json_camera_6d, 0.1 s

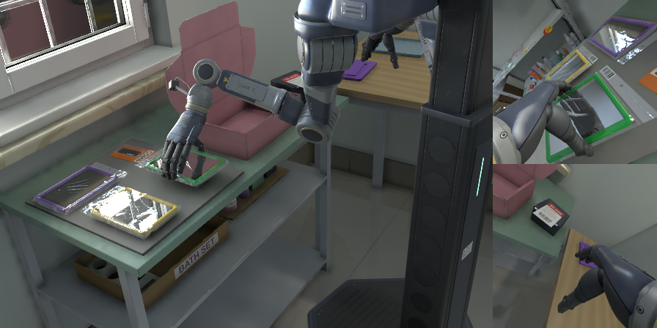R 420 -325 1689, 7 86 50, -68 -33 66, 96, tips 15 -12 123, 21 106 124, 4 106 125, -13 107 122, -28 104 102. L -162 -3 1392, 7 86 51, 59 -44 67, 96, tips 15 21 118, 21 -114 120, 4 -114 122, -12 -114 118, -28 -104 102. Base. Camera 747, -7 -86 -51
{"right": {"position": [0.420, -0.325, 1.689], "rotation": [-0.731, 0.390, -0.560, -0.678, -0.328, 0.657], "gripper": 0.096, "thumb": [0.015, -0.012, 0.123], "index": [0.021, 0.106, 0.124], "middle": [0.004, 0.106, 0.125], "ring": [-0.013, 0.107, 0.122], "little": [-0.028, 0.104, 0.102]}, "left": {"position": [-0.162, -0.003, 1.392], "rotation": [-0.801, -0.253, 0.543, 0.594, -0.443, 0.671], "gripper": 0.096, "thumb": [0.015, 0.021, 0.118], "index": [0.021, -0.114, 0.120], "middle": [0.004, -0.114, 0.122], "ring": [-0.012, -0.114, 0.118], "little": [-0.028, -0.104, 0.102]}, "base": [0.000, 0.000, 0.000]}

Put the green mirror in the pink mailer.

{"right": {"position": [0.420, -0.325, 1.689], "rotation": [-0.731, 0.390, -0.560, -0.679, -0.329, 0.657], "gripper": 0.096, "thumb": [0.015, -0.012, 0.123], "index": [0.021, 0.106, 0.124], "middle": [0.004, 0.106, 0.125], "ring": [-0.013, 0.107, 0.122], "little": [-0.028, 0.104, 0.102]}, "left": {"position": [-0.147, -0.015, 1.372], "rotation": [-0.736, -0.296, 0.609, 0.673, -0.414, 0.613], "gripper": 0.096, "thumb": [0.013, 0.002, 0.123], "index": [0.021, -0.100, 0.125], "middle": [0.005, -0.104, 0.124], "ring": [-0.012, -0.111, 0.119], "little": [-0.028, -0.104, 0.103]}, "base": [0.000, 0.000, 0.000]}
